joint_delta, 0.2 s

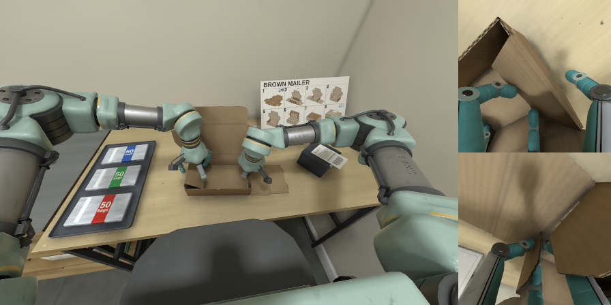R joints 87 36 -99 121 -148 99 153, 479 -141 18, 32 -2 -95, 9 100 1, 0, tips 0 -8 145, 6 4 145, -4 5 145. L joints 101 19 -112 100 -105 82 130, 478 54 44, 0 -2 -100, 22 97 -2, 72, tips 0 64 147, 28 -22 131, -27 -18 131. Torso joints 283. Base. Camera 100 -13 521, 69 -9 -71, -13 -99 0

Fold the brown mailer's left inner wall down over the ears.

R493498496490501496497524t500521487i474484478m525483477 L490500487495489497501482t500490501i489513497m510508496 B500500500
